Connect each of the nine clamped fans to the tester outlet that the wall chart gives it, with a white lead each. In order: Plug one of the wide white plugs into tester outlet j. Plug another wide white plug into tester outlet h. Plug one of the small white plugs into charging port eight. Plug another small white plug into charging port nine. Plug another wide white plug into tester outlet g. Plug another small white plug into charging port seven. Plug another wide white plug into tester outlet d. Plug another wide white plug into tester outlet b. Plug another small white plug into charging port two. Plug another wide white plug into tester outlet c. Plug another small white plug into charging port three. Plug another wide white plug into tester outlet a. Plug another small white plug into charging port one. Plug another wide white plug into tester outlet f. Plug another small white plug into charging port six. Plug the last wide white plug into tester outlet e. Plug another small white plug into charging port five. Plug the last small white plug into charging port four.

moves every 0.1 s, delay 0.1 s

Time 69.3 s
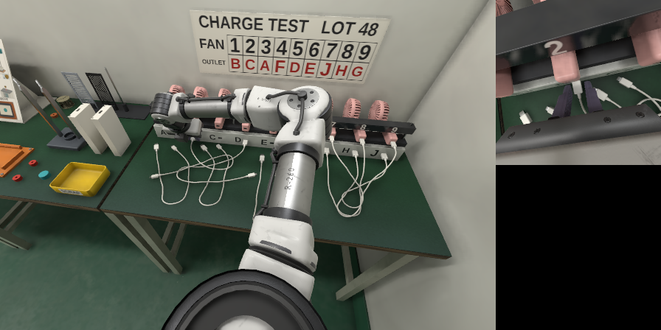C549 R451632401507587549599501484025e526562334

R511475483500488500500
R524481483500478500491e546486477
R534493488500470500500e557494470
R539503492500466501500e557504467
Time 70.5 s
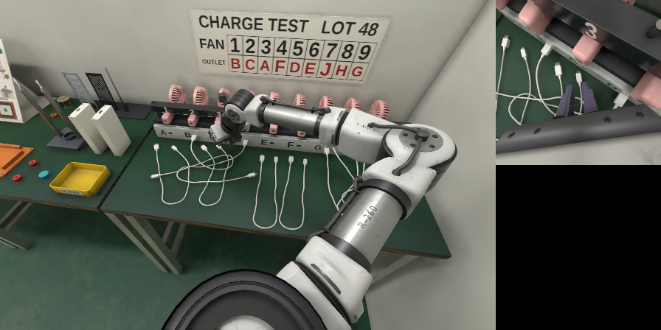C549 R478628391467586539578502562016e564564311

hold
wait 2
R496507505500501500506
R492513509
R490519509500501499500e489507512
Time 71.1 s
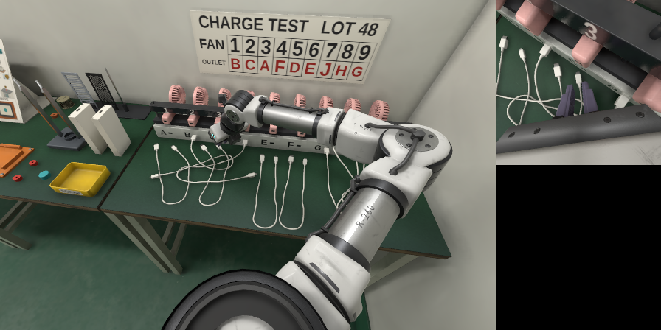C549 R476629393468586539579502561016e564565312

R492521507e491508510
R495518504500501500500e495508506
R498513502e498507503
R500507501e498503502
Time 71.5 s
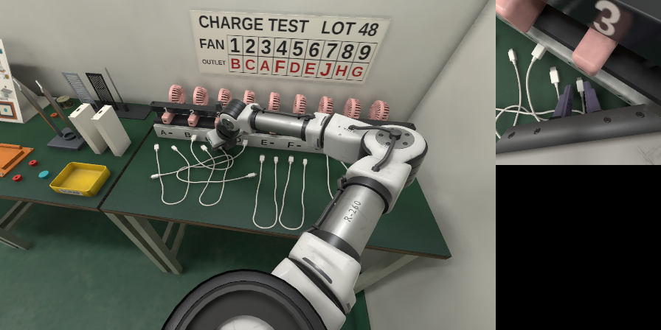C549 R474637395469586540580501560022e560569316

hold
hold
R500502500500500500478
hold
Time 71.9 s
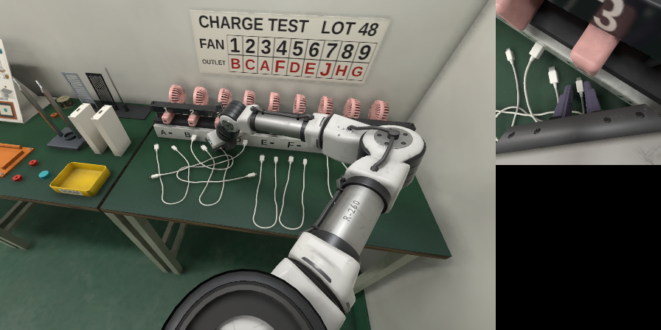C549 R474638395469586540580501560022e560569316

hold
hold
hold
hold
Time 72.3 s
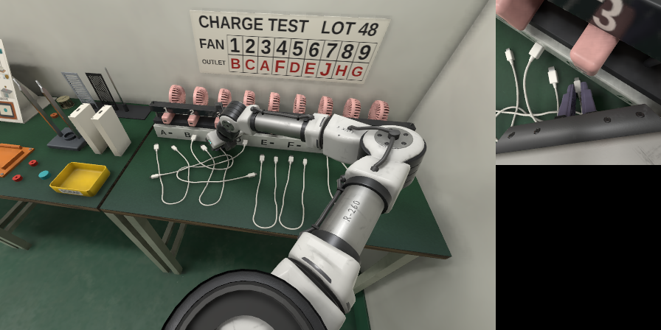C549 R474638395469586540580501560011e560569316

hold
hold
hold
R499502500
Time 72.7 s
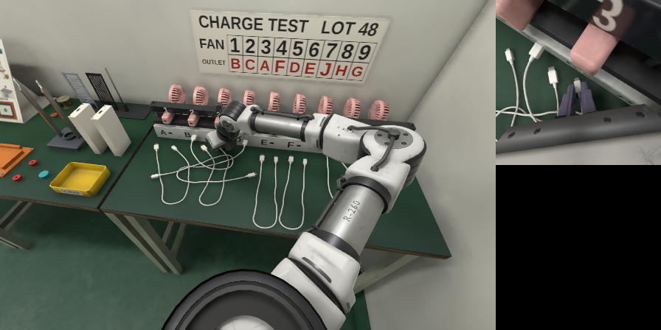C549 R474638395469586540580501560011e560569316

hold
hold
R498491500500501500500
R495479500500504501500
R487471499502512501500
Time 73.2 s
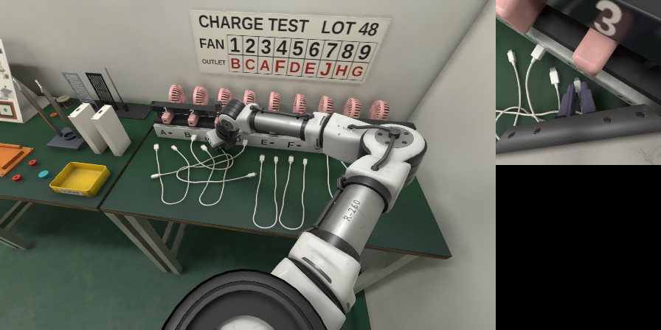C549 R473635395469586541581501559011e560568316

R477471497503521502500e483476510
R470475496504528501500e470473518
R467478495505531501500e463479522
R468480495505531501500e459484523
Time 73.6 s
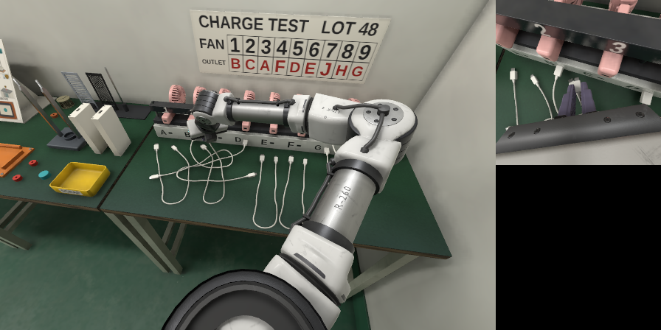C549 R463624394483584552595501530011e553559320

R471482496505529501500e456487522
R477486499504524501500e459490518
R484491501503518500500
R491496504502510500500
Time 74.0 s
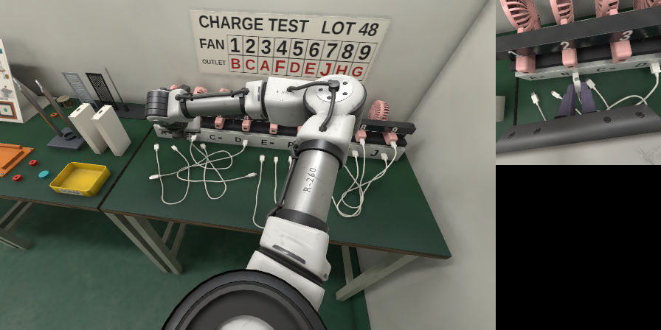C549 R452618393503580559600501492011e535554329

R496500505501505500500
R499502505
R500502503
hold
